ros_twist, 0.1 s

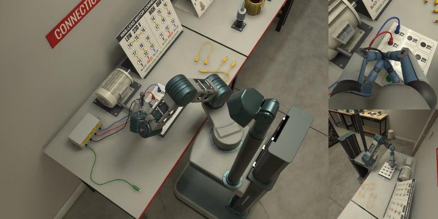R 476 68 88, 33 -59 -74, -87 10 -48, 8, tips 0 -17 156, 19 0 156, 0 10 153, -8 0 153. Base. Camera -76 613 1539, 29 -36 -89, -83 -55 -5

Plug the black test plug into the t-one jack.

twist: {linear: {x: 0.018, y: -0.027, z: -0.025}, angular: {x: 0.10, y: -0.03, z: 0.01}}
gripper: {position: 0.000}
thumb: {thumb_x: 0.000, thumb_y: 0.000, thumb_z: 0.000}
index: {index_x: 0.000, index_y: 0.000, index_z: 0.000}
middle: {middle_x: 0.000, middle_y: 0.000, middle_z: 0.000}
ring: {ring_x: 0.000, ring_y: 0.000, ring_z: 0.000}
cmd_vel: {linear: {x: 0.000, y: 0.000}, angular: {z: 0.00}}
